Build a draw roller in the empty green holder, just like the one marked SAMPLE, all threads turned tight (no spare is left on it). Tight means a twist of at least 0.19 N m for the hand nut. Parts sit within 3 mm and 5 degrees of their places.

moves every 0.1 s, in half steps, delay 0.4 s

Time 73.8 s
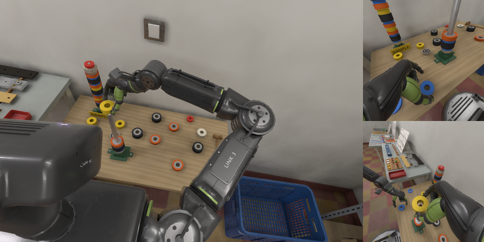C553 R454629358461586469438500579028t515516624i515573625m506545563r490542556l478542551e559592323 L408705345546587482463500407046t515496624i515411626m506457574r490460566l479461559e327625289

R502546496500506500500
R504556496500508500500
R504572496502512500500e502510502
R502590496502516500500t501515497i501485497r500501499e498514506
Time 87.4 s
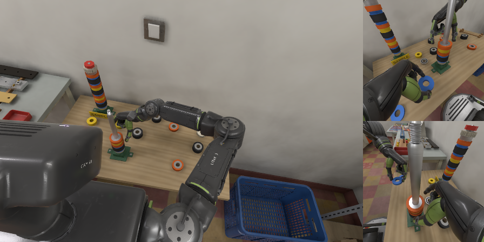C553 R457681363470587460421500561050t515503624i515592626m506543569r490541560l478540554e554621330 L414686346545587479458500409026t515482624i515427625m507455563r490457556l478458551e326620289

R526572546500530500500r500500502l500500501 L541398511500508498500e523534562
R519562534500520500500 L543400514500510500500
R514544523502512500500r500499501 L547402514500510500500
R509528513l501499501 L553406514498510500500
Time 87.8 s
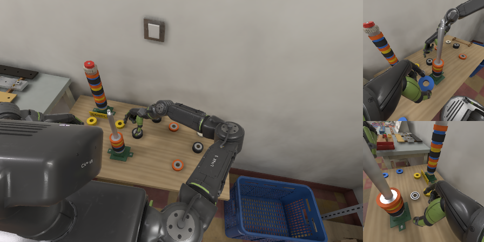C553 R465691377463587467434501575050t515503624i515591626m506544574r490541564l478540558e555626329 L421664348543587476452500412026t515482624i515427625m507455563r490457556l478458551e327622293

R504510504502502500500 L563416517500510500500
R502502498 L571432520500508500500t502485497
L570456522500506500500
L565476519500506500500
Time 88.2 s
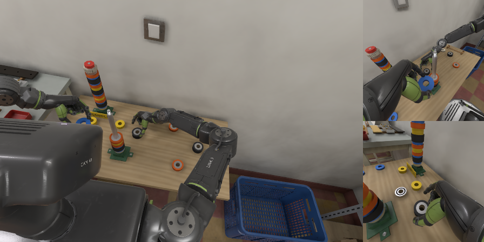C553 R469705386458587473447501585050t515503624i515591626m506544574r490541566l478540559e553633329 L430643351542587474447500415026t515482624i515427625m507455563r490457556l478458551e334630309

L547492512
L530498506
L514498503
L504498498
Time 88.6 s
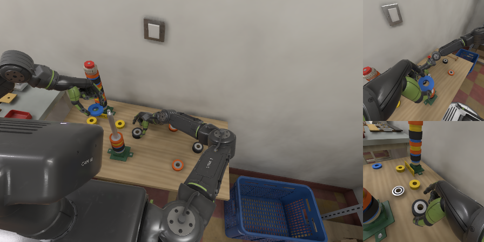C553 R470706387457587474448500586050t515503624i515591626m506544574r490540566l479539560e552635329 L444628356540587471441500419026t515482624i515427625m507455563r490457556l478458551e350630331

hold
hold
hold
hold
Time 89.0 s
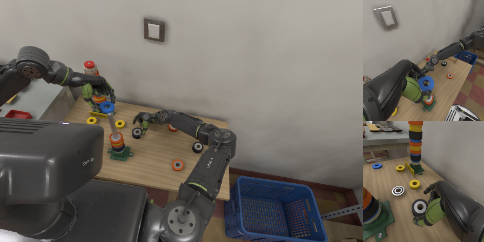C553 R470706387457587474448500586050t515503624i515591626m506544574r490540566l479539560e552634329 L451628358539587470440499420026t515482624i515427625m507455563r490457556l478458551e357630337

R500504498t500506500i500496500 L500510500
R500514498 L502522500
R500526498 L502534498
R500530498t500505500i500496500 L500542498
R502526498t500504500 L500550498
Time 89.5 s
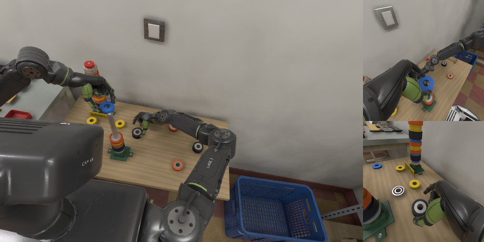C553 R470706387457587474448500586050t515503624i515591626m506544574r490540566l479539560e553634329 L451628358540587470440500420026t515482624i515427625m507455563r490457556l478458551e356630337

R500514498t500504500i500496500 L500560498
R500506498t500504500i500496500 L500580498
Rt500499500i500496500 L500596498
Ri500496500 L500604498
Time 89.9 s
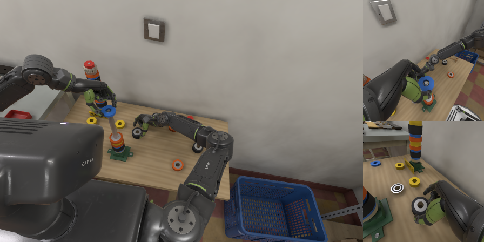C553 R470711387458587474448500585041t515509624i515587626m506544574r490540566l479539560e551639329 L451635358540587470440500420026t515482624i515427625m507455563r490457556l478458551e355634334

Ri500495500 L500602498
Ri500495500 L500588498
Ri500495500 L500572498e494520479
Rt500505500i500497499 L500550498
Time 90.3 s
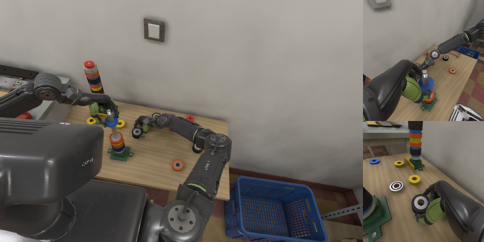C553 R470714387457587474448500586035t515512624i515582626m506544574r490540566l479539560e550641328 L451652359540587470440500420026t516482624i515427625m507455563r490457556l478458551e352642328

Rt500511500i500493499m500500498r500501498l500501498 L500528498
Rt501516499i501488498m500500497r500500497l500500497 L500510498
Ri502487498m500500497l501500497
Rt501516498i502484497m500500497r500500497l501500497
